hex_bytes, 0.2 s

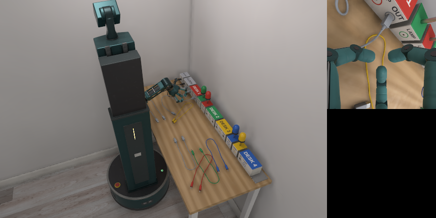R 110 1213 1475, 70 71 4, 41 -36 -84, 24, tips 0 -20 136, 18 10 136, -17 10 136. Base. Camera 1287, -3 67 74, 100 4 0

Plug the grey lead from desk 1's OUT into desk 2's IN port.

6A48186D97346EA9D0D73800800800800800800800800800800800800
